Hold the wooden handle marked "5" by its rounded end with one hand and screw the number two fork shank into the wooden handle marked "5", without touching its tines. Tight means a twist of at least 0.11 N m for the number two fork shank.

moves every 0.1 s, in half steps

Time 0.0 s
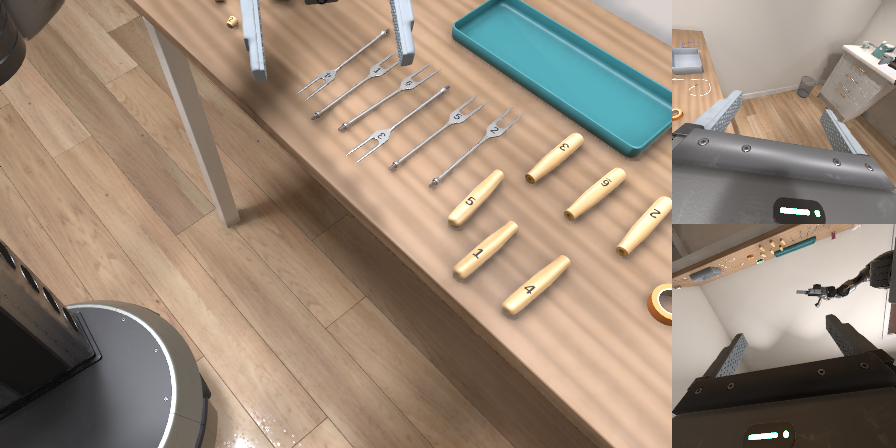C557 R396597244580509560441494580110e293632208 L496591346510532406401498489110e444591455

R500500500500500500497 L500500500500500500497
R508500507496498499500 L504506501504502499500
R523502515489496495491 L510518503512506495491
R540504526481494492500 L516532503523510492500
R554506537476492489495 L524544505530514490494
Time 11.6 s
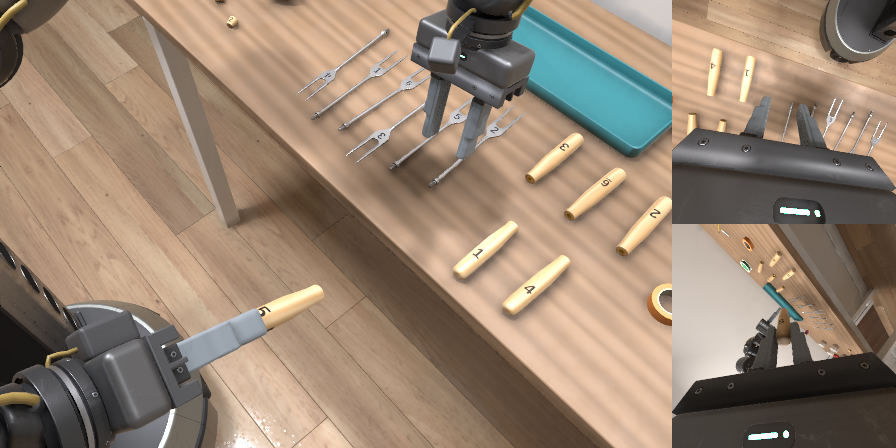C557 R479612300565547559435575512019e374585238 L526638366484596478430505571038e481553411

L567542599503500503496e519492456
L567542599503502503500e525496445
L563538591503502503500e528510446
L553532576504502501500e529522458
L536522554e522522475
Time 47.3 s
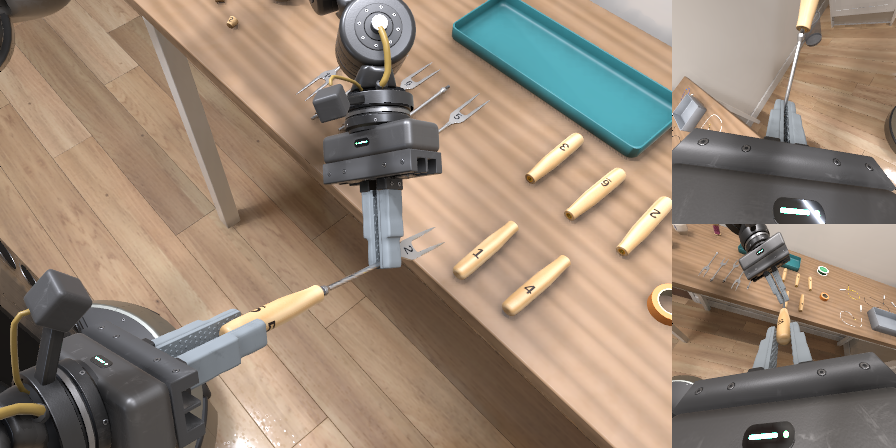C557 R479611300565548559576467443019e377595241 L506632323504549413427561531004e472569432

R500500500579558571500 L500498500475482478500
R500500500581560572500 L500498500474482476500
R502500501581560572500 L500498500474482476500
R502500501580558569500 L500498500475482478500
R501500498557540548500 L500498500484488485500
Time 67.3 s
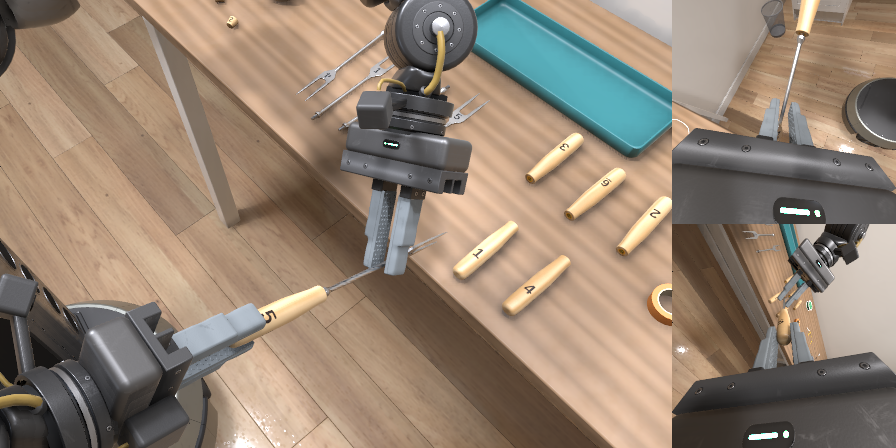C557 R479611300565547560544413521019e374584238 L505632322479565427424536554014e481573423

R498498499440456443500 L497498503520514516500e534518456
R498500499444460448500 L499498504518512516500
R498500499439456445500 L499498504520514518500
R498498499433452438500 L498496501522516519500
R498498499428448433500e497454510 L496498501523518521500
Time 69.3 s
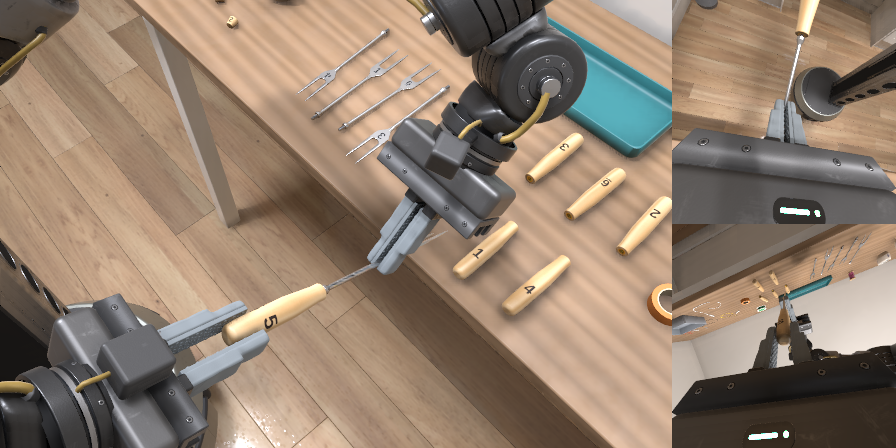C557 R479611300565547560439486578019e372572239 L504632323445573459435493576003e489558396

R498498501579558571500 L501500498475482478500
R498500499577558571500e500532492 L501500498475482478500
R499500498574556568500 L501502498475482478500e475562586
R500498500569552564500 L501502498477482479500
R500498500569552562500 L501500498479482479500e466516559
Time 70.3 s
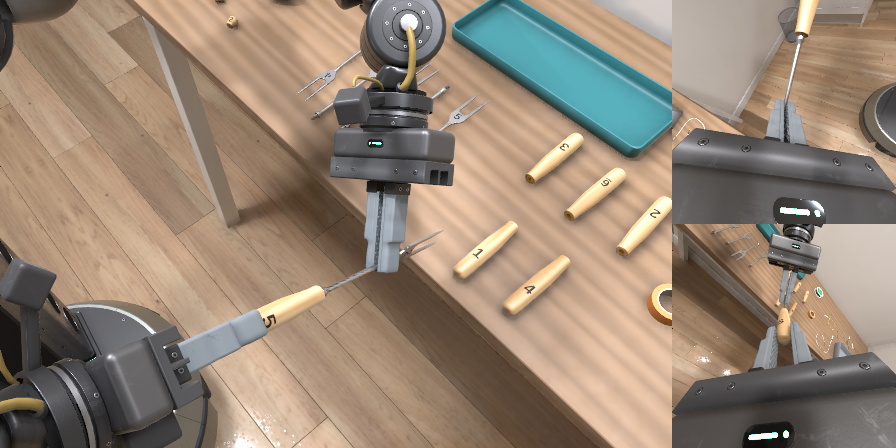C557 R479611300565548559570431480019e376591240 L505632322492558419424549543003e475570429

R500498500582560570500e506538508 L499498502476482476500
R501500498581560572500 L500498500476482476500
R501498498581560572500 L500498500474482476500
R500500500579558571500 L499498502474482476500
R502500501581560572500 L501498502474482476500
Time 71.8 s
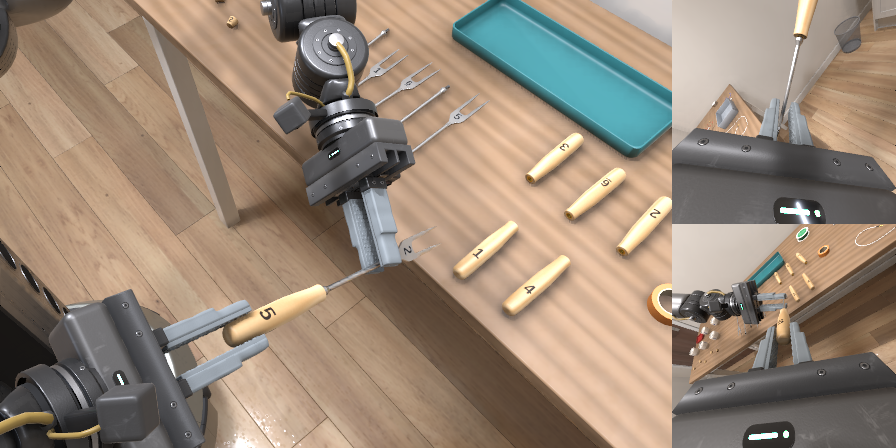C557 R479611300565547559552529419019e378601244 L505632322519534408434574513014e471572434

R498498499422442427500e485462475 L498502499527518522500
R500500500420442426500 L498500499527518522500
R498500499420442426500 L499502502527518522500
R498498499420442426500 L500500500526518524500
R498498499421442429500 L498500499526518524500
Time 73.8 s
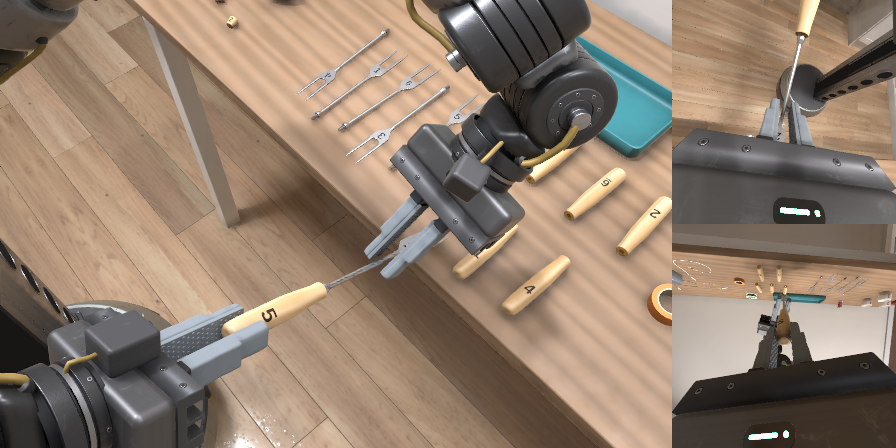C557 R479611300565547559426525562019e372564243 L504632323436571470441480579014e492554379

R498500499420442426500 L496500501525518522500
R500500500459470463500e502492507 L497500503513510512500
R499500502516512515500 L499500502495496494500
R499498502563544556500 L500500500480484482500
R499498504577556571500 L500498500474482476500
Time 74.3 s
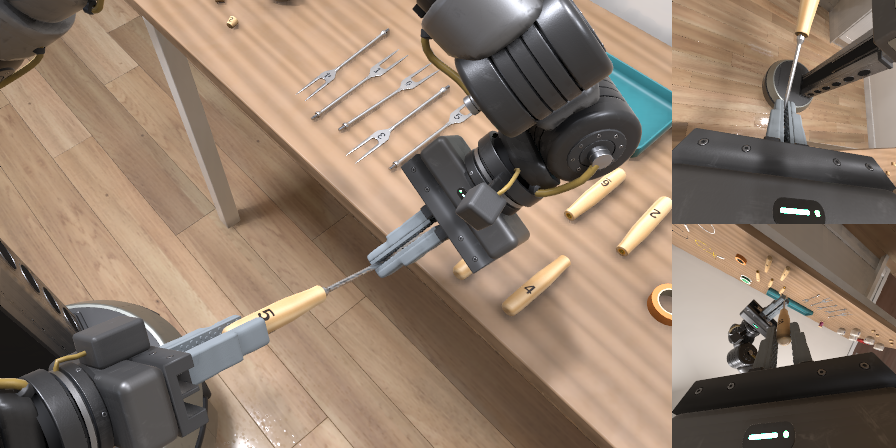C557 R479612299565547559426558535019e372564243 L504632323429568481449468580004e492553372

R499496502580560574500 L502498501474482476500
R500500500581560572500 L503498497474480476500
R501500498581558572500 L502500494475480478500
R501500498580558574500 L501500496473480478500
R500498500578558573500 L501500498473482478500e481558601
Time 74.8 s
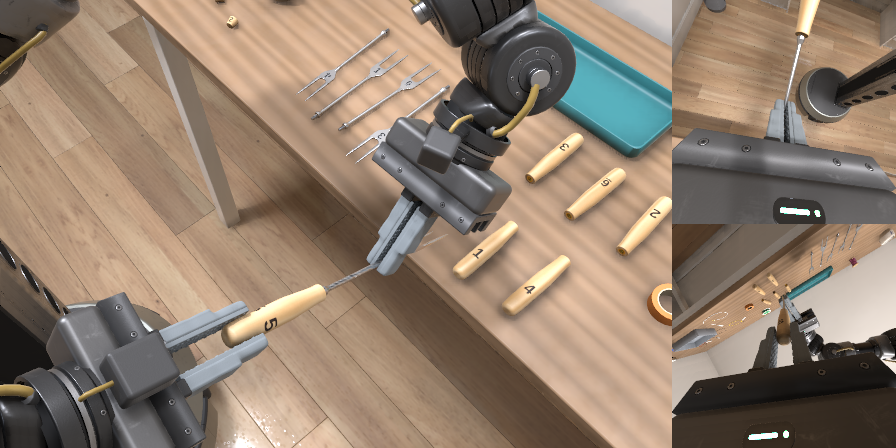C557 R479611300565547560447472580019e372574239 L504632323448573456433498574004e489561401

R499500502577558571500e506536495 L502500501473482478500
R498500499574554568500 L501500498477482479500e476558581
R499500498567550562500e503526497 L501500496478484481500e474542565
R499498498566550559500 L501500496480484482500
R500498500571552565500 L501500498477484479500
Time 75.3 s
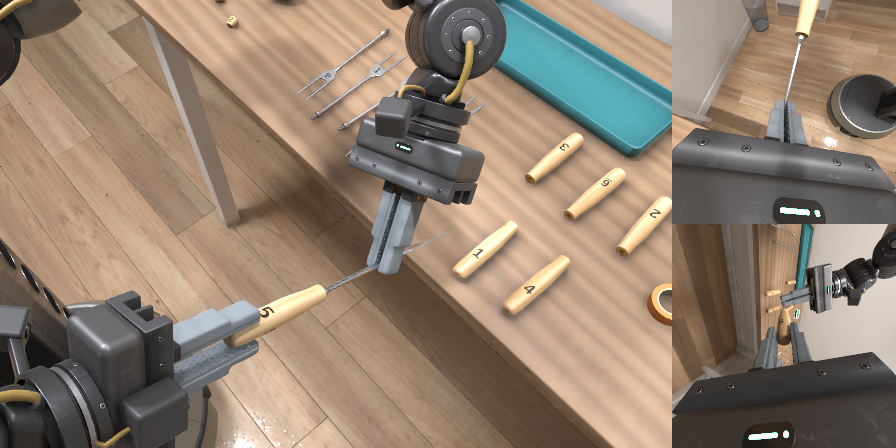C557 R479612300565547559514416552019e373582238 L505632322469569435425525562004e483573420

R500498500576556568500 L500500500475482478500
R499498502579558571500 L499500502475480478500
R499498502579560571500 L499500502476480476500
R500500500581558572500 L500498500476480476500
R501500498580558569500 L500498500476482476500
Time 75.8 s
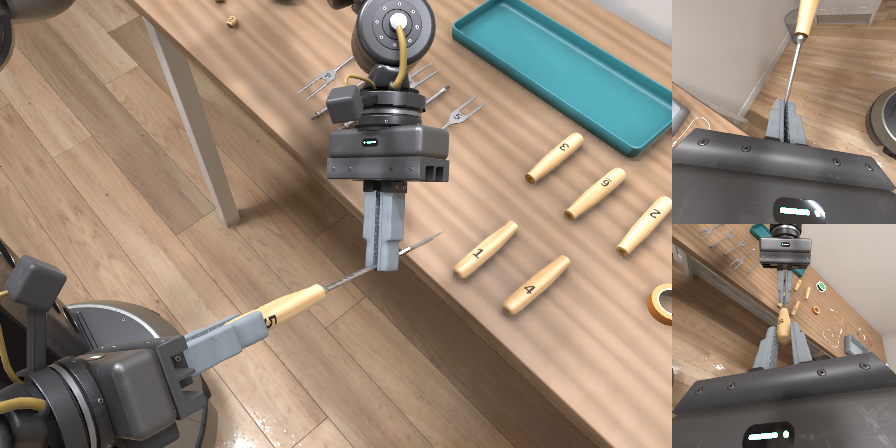C557 R479611300565548559573439469019e376592240 L505632322495556417425552540004e474570430

R500500500581560572500 L500498500476482476500
R500500500581560572500 L499498502474482476500
R500500500581560572500e506534514 L498498501473482478500
R501500498581560572500 L499498502474482476500
R501498498579560571500 L500498500473484478500
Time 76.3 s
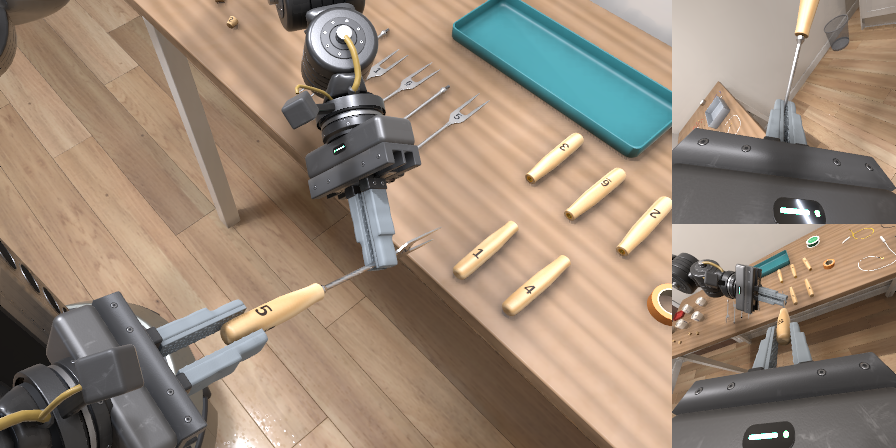C557 R479611300565548559555525420019e378600244 L505631322519535408433573514004e471572435

R501500498574556566500 L500498500477484479500
R501500498550538544500 L500498500484490485500
R501500498523516519500
hold
L498500501500500500500
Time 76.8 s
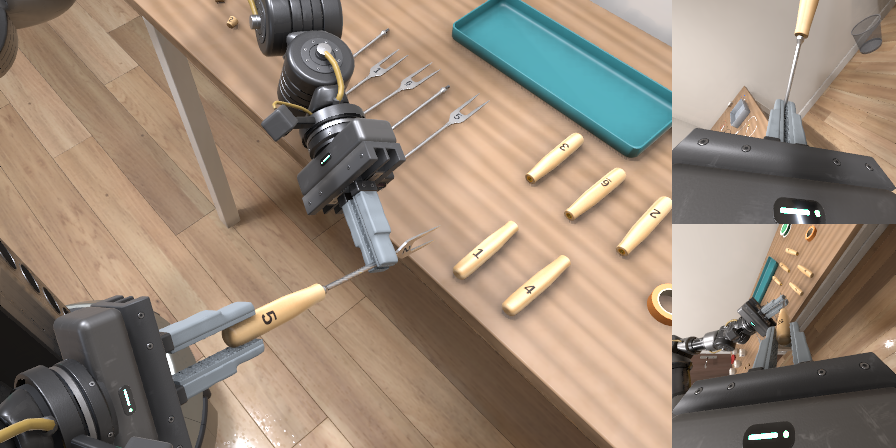C557 R479612300565547559519565427019e380604247 L505631322529522407441580501004e472576434

L498500501
hold
hold
R500498500469480470500 L498500499510508509510
R498498499440458443500 L497502497520516518500
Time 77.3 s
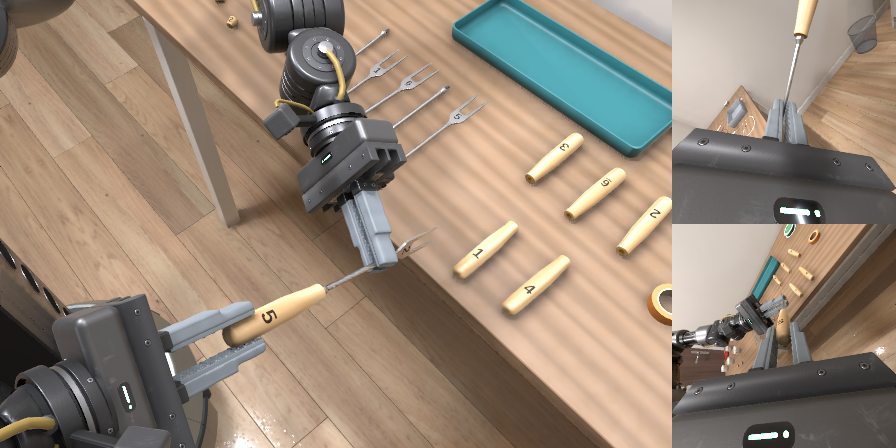C557 R479612300566547559532553422019e380604247 L505631322526527407438578505013e472576434

R498498499422444427500 L499500498525520522500
R499498498419442428500 L499502498526520524500
R500498500419442428500 L500502500526518524500
R500498500420442426500 L500502500526518524500
R500500500422442427500 L500500500527518522500
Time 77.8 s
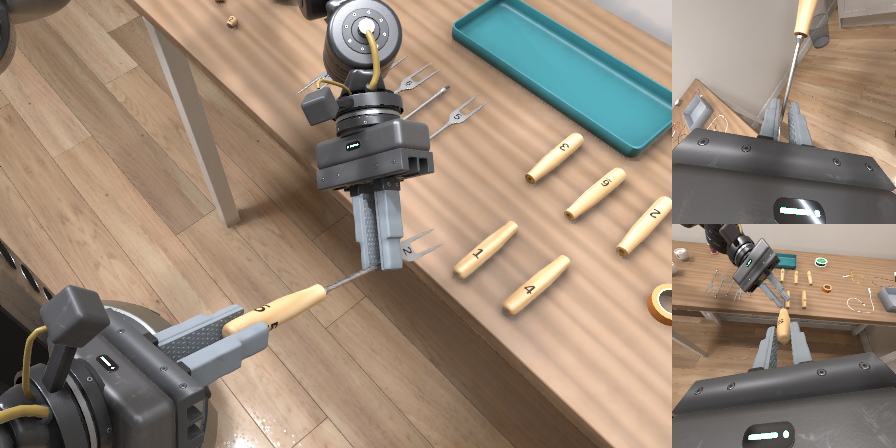C557 R479611300565547559575466444019e377597242 L505632322504549413427560531014e472570433

R498500499420442426500 L499500498527520522500
R498500499421442429500e488454484 L498500499527520522500
R498500499421442429500 L500500500526518524500
R500498500420442426500 L500498500526518524500
R500498500422444427500 L498498499525518522500
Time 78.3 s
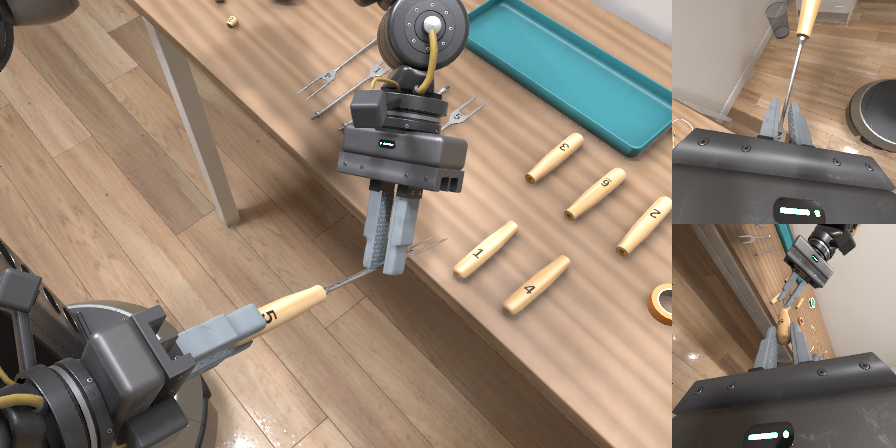C557 R479612300565547559550415513019e374587238 L505632322482564426424538552014e479572425

R498498499433452438500 L498500499522516519500
R498500499446460451500 L499500504518512516500
R498500499454466457500 L499498504517510513500
R500498500451464454500 L499496504517512513500
R499498498441458445500 L498498501518514516500
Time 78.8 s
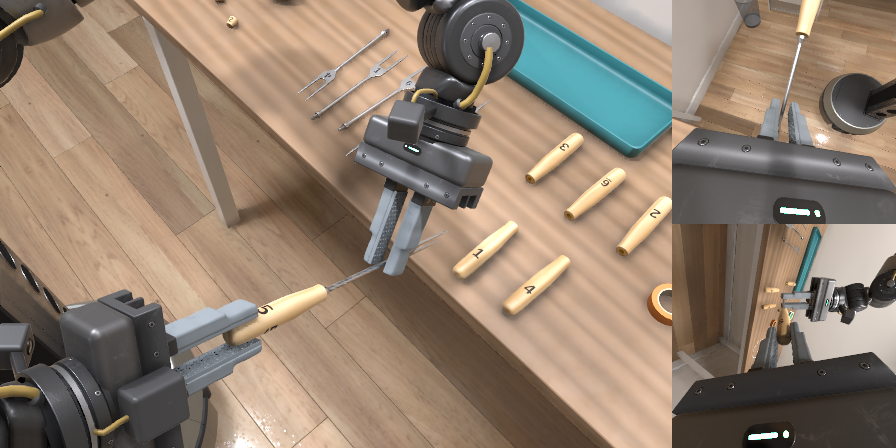C557 R479611300565547559492427567019e373579238 L505632323463572441427516566014e487575415

R499498498433452438500 L496496501522516519500
R498500499426446432500 L496498501525518522500
R500500500423444429500 L496498501524518524500
R500500500422442427500e497454516 L498500501524518524500
R500498500422442427500 L497500503525518522500
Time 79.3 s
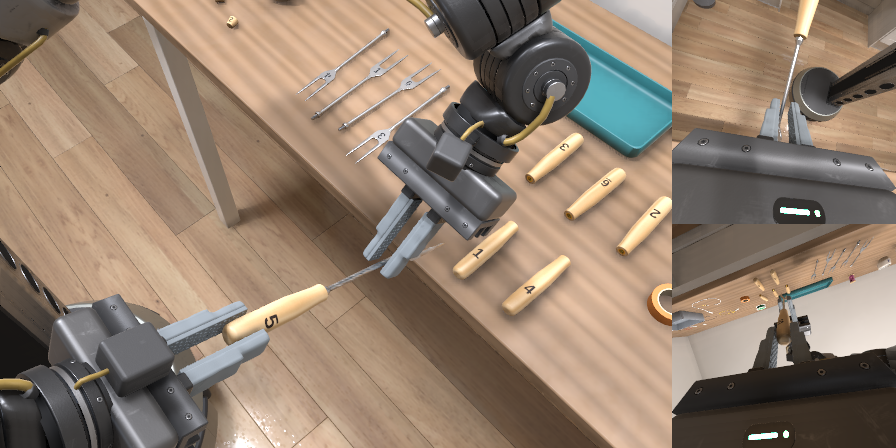C557 R479612300565547559433500574019e372570240 L504631323442572463437489577014e491558393

R498498499420442426500 L497500503527520522500
R498498499421442429500 L495500503527518522486
R498500499420442426500 L496500501526518524500
R500500500438454442500 L498500501520514518500
R500500500492494491500 L500500500501502502500
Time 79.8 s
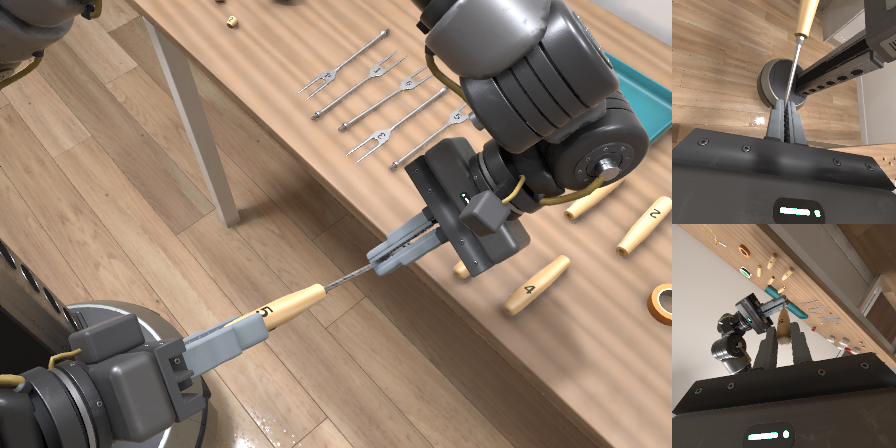C557 R479612299565547559431570521019e372561245 L504631323426566486452464580003e492553364

R499498502546534541500 L500500500485490487500
R499498504574554568500 L499498502475482478500
R499496504580558574500 L502498501474480476500
R500498500580560574500 L503500497474480476500
R499500498580560574500 L504500495476482476500
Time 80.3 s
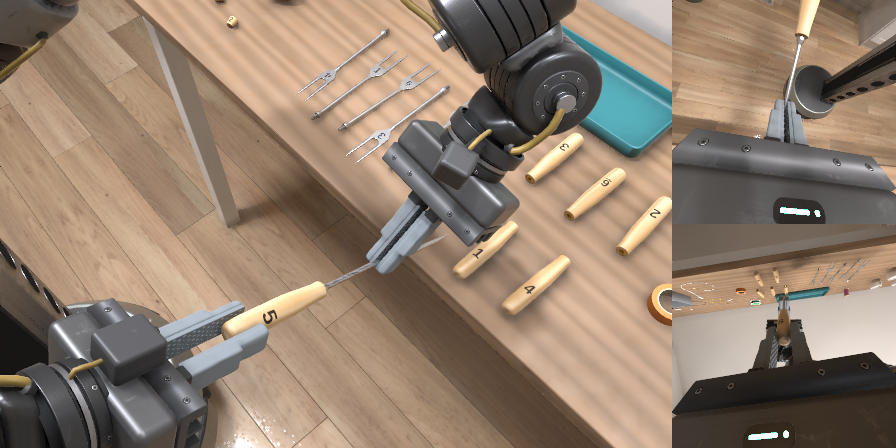C557 R479611300565547559434497575019e372568241 L504631323442573462437490577003e491556388

R499500498580558574500 L503500497476480476500
R498500499579558571500e501538488 L501500498475480478500
R500498500575556570500 L502500501475482478500e482568597
R500498500571554565500 L502502501477482481500
R501500498564548559500 L502502499478484481500e479568571
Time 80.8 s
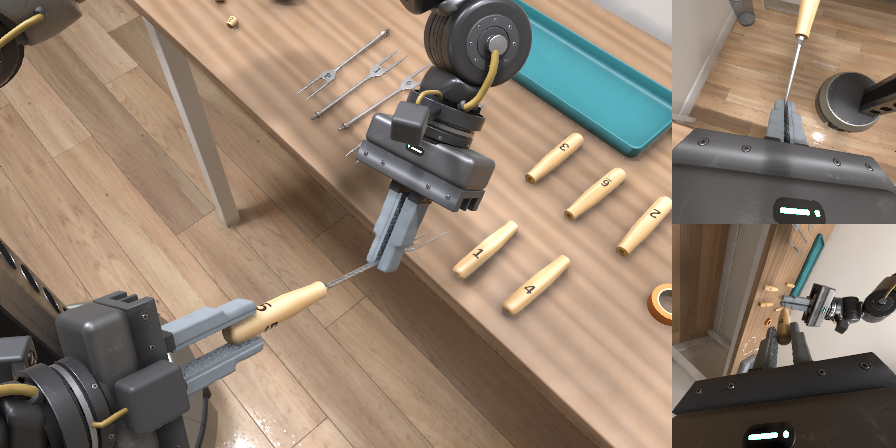C557 R479611300565547559494425566019e373578238 L505632323464571440427518566003e487571413

R499500498556542552500 L499502496482486484500
R499498498553538547500 L501500496486488485500
R498498499559544553500 L499498498482486482500
R498498501569552562500 L500500500479484479500
R499498502578556569500 L499500502476480476500
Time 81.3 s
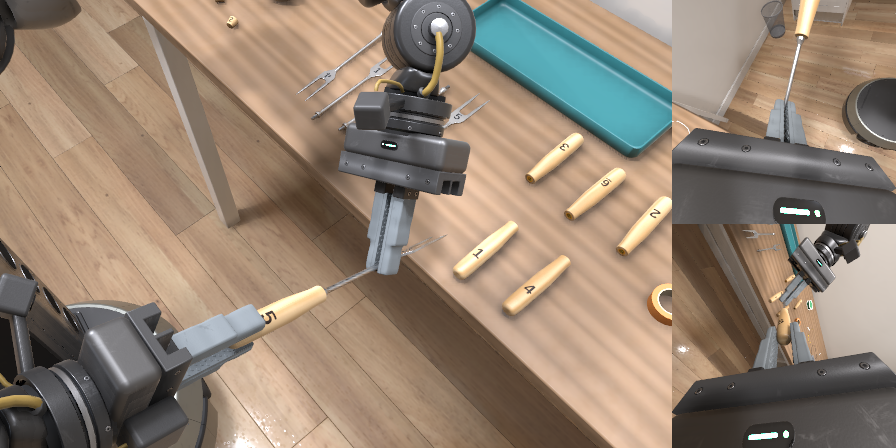C557 R479611300565548559551415513019e374586238 L505632322481564425424539552003e480575425

R499498502579558571500 L499500502476480476500
R500500500581558572500 L499500502476480476500
R500500500581560572500e509540511 L500500500474482476500
R501500498581560572500 L500500500474480476500
R500498500581560572500 L499498502476482476500
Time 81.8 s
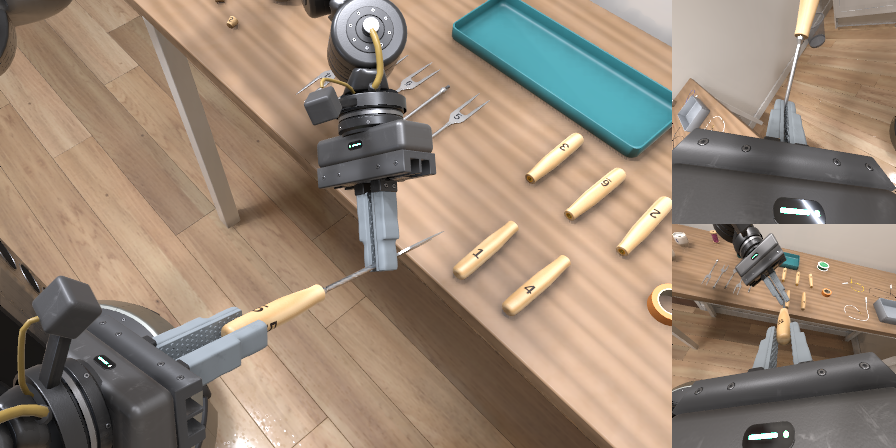C557 R479611300565548559575475439019e377595241 L505632322506547412427563528003e472571433

R500498500581560572500 L499498502476482476500
R501500498581560572500 L499498502476482476500
R501500498581560572500 L500498500474482476500
R501500498578558569500e506526514 L500498500476482476500
R501498498556542550500 L500498500482488484500
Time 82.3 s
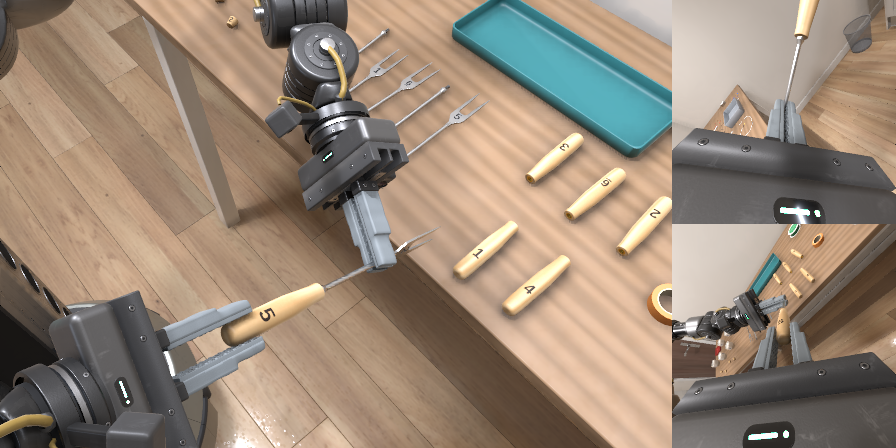C557 R479612300565548559526559424019e380603246 L505631322528525407439579503003e471576435

R501498498527520522500 L499498502
L499498502497500497500
hold
L498500499
hold
L498500499500502500527
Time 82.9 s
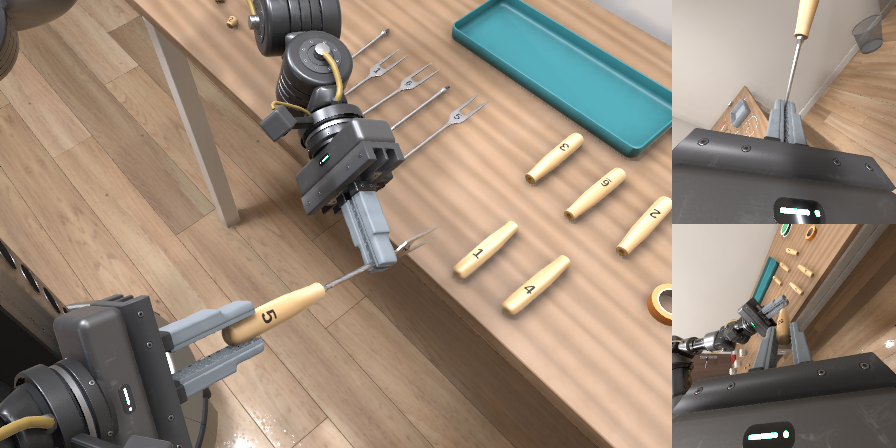C557 R479612300565547559519565427019e380604247 L505631322530522407441580500003e472577435

hold
hold
hold
hold
hold
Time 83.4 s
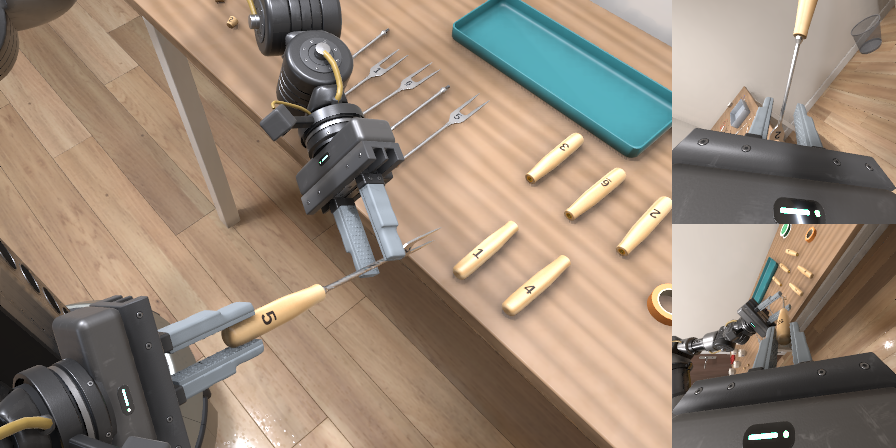C557 R479611300565547559520565426019e380604247 L505631322529522407441581501030e472577435

R499500502490492491500 L500500500501500502500
R500500500462472466500 L500500500507500504500
R500498500436454441500 L502502501515498506500
R498498499425446430500 L503504503520498510500
R498498499423444429500e488464476 L503504503526496512500
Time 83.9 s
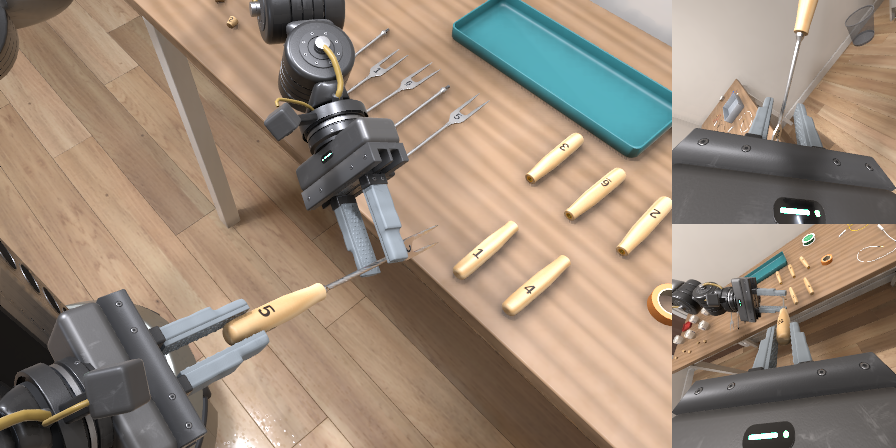C557 R479611300565547559559516421019e378601244 L506632323529533410436577508030e471574435

R498498499423444429500 L505504504528496510500
R498498499421442429500 L503504503528498510500
R498500499421444429500 L505506506528498510500
R500498500423444429500 L505504506528498510500
R499500502423444429500 L503504505529498508500
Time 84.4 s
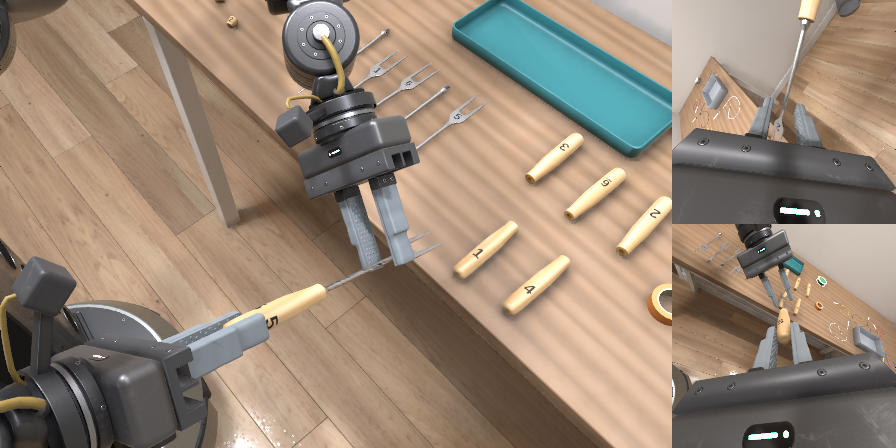C557 R479611300565548559574442466019e376591240 L507633323527553420430568522030e470568433

R498498499422442427500 L503504503529500508500
R498500499422442427500 L503506503529500508500
R498500499423444429500 L505504504529500508500e524502476
R498500499421444429500 L505504506529500507500
R498498499423444429500e492452500 L505504506529500507500
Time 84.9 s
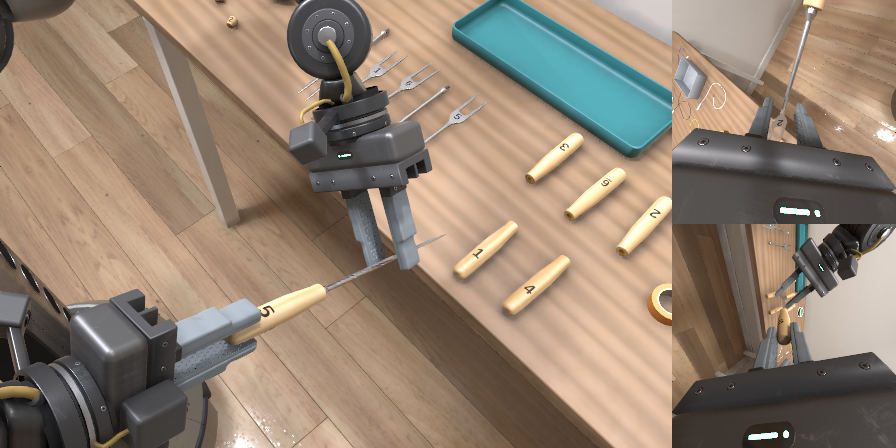C557 R479611300565548559516415551019e373582238 L508634325523574437426555538030e475567428

R498498499421444429500 L503506505530500505500
R498500499423444427500 L503506503528502504500
R500500500423442427500 L503504503522502504500
R501500498433450438500 L501502502516500503500e519500472
R500498500459470463500 L499500502510500503500
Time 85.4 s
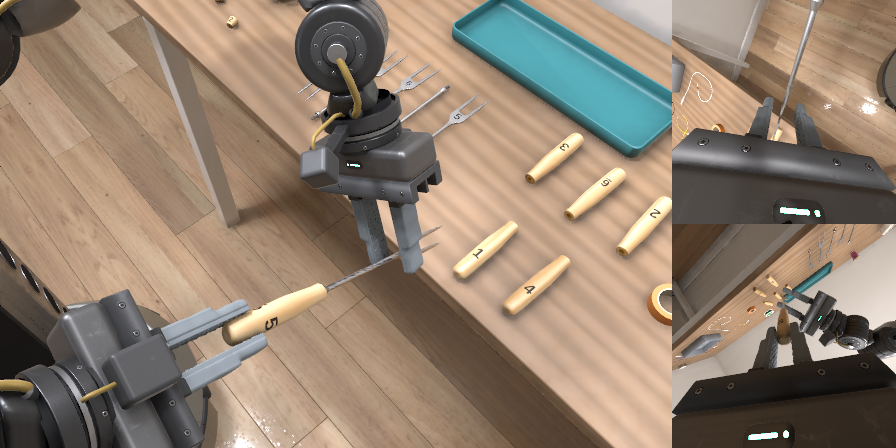C557 R479612300565547559449470580019e372572239 L509635325519586452424544548030e482568419

hold
L500498500
hold
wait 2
L498500499500500500470
hold
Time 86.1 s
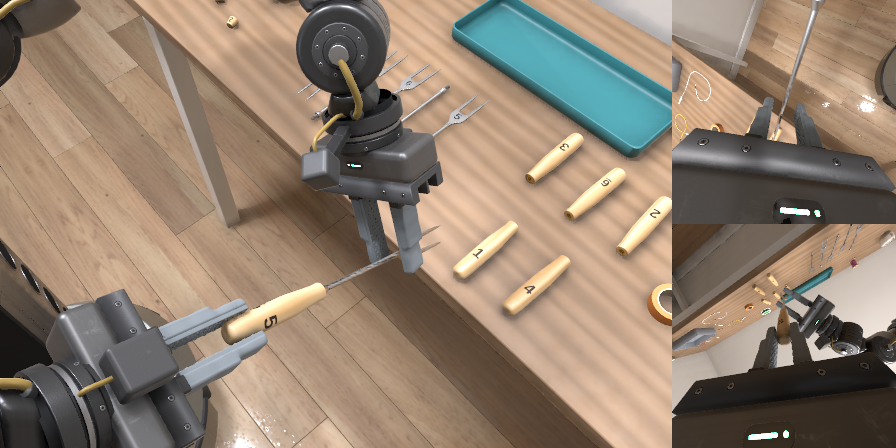C557 R479611300565547559447473580019e372571240 L509635326519586453424543549028e483568418

R498500499
hold
hold
hold
R500498500508508507500
R500498500531524528500
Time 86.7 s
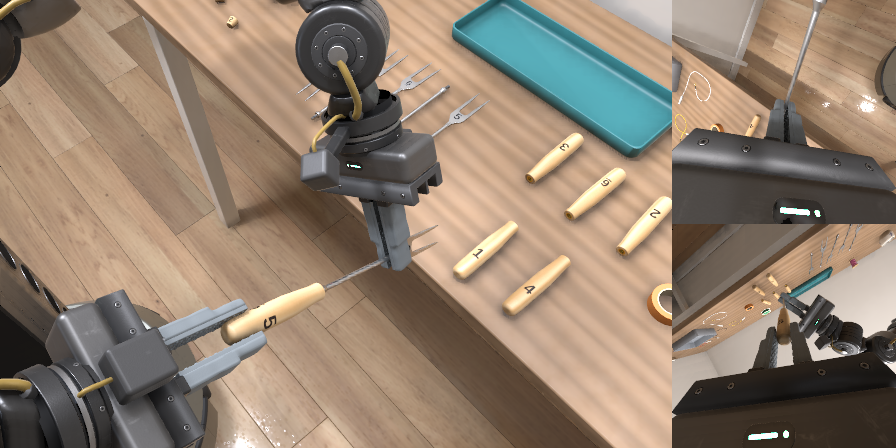C557 R479611300565547560447472580019e372571239 L509635326519586453424543549004e483568418

R500498500553538547500
R500498500563546556500
R500498500564546559500
R500498500566548559500e505530497
R500498500565546557500
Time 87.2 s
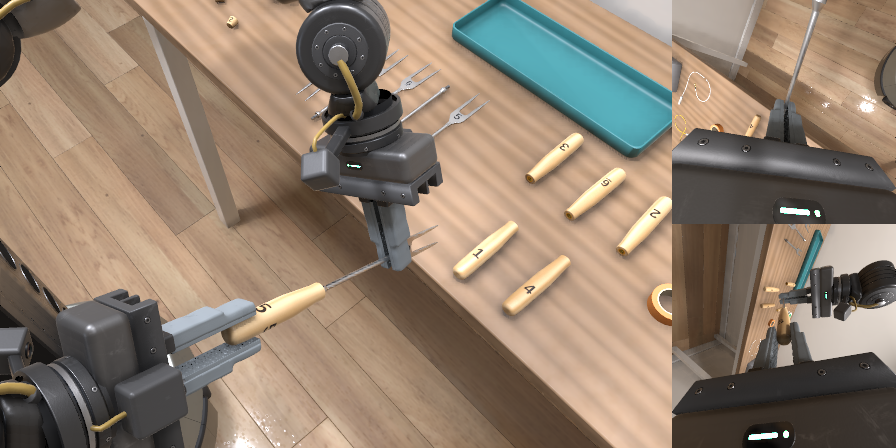C557 R479611300565548559494425566019e373578238 L509635325519586453424543549004e483568418

R500498500566548559500
R500498500566548559500
R500498500567548557500 L500500500
R502498499565546557500
R502498499565546557500
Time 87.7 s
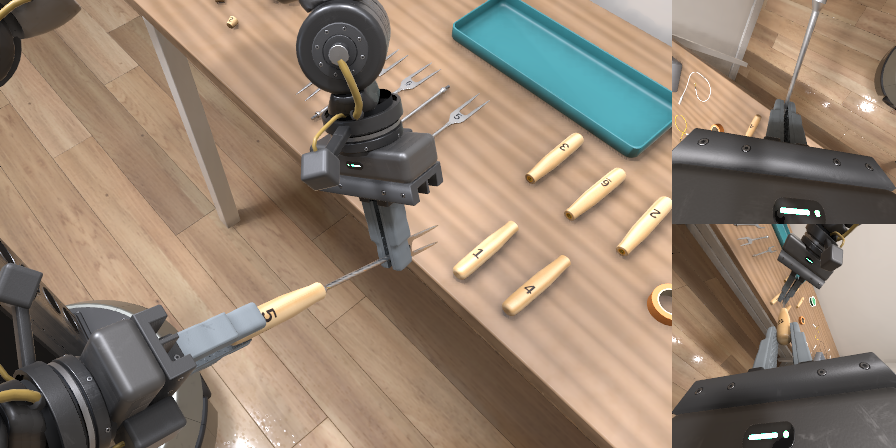C557 R479611300565548559557418503019e375587239 L509635325519586453424543549004e483568418

R502498499561544554500
R500498500552538544500
R501498498542530535500
R501498498535524529500
R501498498533524529500
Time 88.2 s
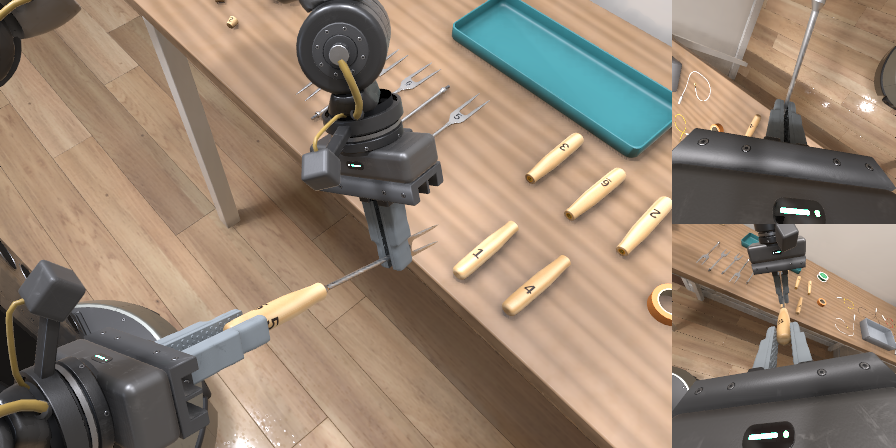C557 R479611300565548559575449458019e376593241 L509635326519586453424543549004e483568418

R500498500533526529500
R500498500533526529500
R501498498535526529500
R501498498535526529500
R501500498535526529500e502510501
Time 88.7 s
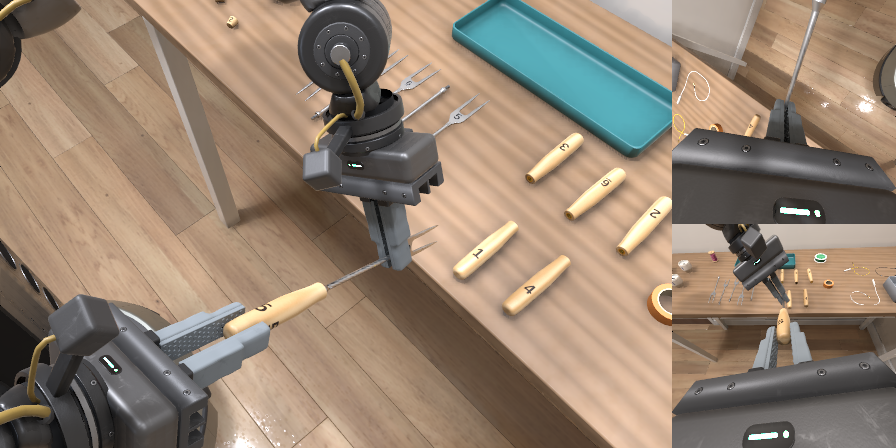C557 R479611300565547559573484433019e378597242 L509635326518586453424543549003e483568418

R501500498530522526500
R501498498518514516500
R499498498
hold
hold
L500498500499502496525
